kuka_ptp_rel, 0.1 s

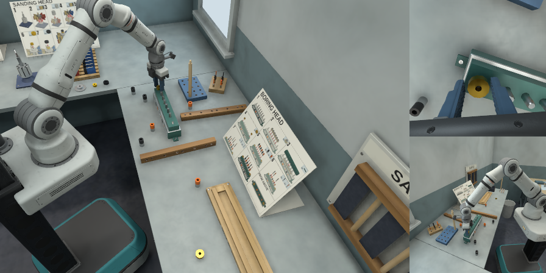R joints -10 46 94 0 41 -167, 633 100 92, 0 0 -100, -4 -100 0, 36. Torso joints 552. Base. Camera -95 -858 1019, 51 45 -73, 69 -72 4

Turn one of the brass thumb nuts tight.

; hold
